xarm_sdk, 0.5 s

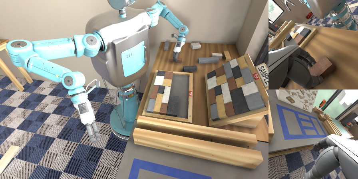R 380 -475 164, 0 0 -100, 91 -42 0, 96, tips 15 -12 123, 21 106 124, 4 106 125. L 205 401 16, -1 1 -100, -32 95 1, 31, tips 16 -23 124, 21 -69 125, 4 -69 126. Base. Camera 812 -577 715, -58 47 -67, 69 71 -10
right.set_servo_cartesian([380.0, -474.7, 163.9, 179.8, 0.2, 65.0])
right.set_gripper_position(850)
right.move_thumb(15.0, -12.0, 123.1)
right.move_index(21.2, 105.6, 124.3)
right.move_middle(4.0, 106.3, 125.3)
left.set_servo_cartesian([205.1, 400.9, 16.3, 179.3, -0.2, -161.0])
left.set_gripper_position(270)
left.move_thumb(15.5, -23.0, 124.3)
left.move_index(21.1, -68.6, 125.2)
left.move_middle(4.3, -68.5, 125.5)
base.move(0.0, 0.0, 0.0)

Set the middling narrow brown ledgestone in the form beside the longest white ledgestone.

right.set_servo_cartesian([380.2, -474.6, 163.7, 179.8, 0.2, 65.0])
left.set_servo_cartesian([226.1, 391.9, 74.5, 179.5, -1.1, -156.5])
left.set_gripper_position(140)
left.move_thumb(18.1, -52.2, 114.4)
left.move_index(20.9, -52.2, 119.8)
left.move_middle(4.7, -57.5, 122.1)
base.move(-0.1, 0.0, 0.0)
